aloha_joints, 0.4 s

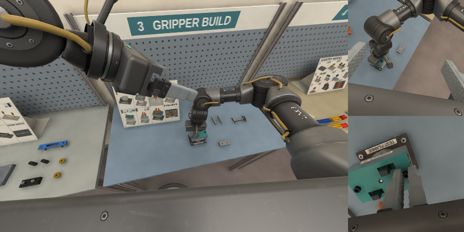R joints 78 20 -106 100 -72 -15 169, 458 -146 960, 0 0 -100, -1 100 0, 8. L joints 138 29 -87 143 -41 -4 -13, 335 -18 1449, 32 -74 -59, -88 -47 12, 110. Torso joints 921. Base. Camera 124 -5 1608, 59 -4 -80, -6 -100 0
[2.412, 0.509, -1.513, 2.503, -0.722, -0.070, -0.230, 1.00, 1.355, 0.354, -1.847, 1.750, -1.262, -0.261, 2.947, 0.08, 0.921, 0.000, 0.000, 0.000]

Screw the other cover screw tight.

[2.413, 0.509, -1.512, 2.503, -0.722, -0.070, -0.230, 1.00, 1.358, 0.356, -1.849, 1.753, -1.259, -0.259, 2.949, 0.21, 0.921, 0.000, 0.000, 0.000]
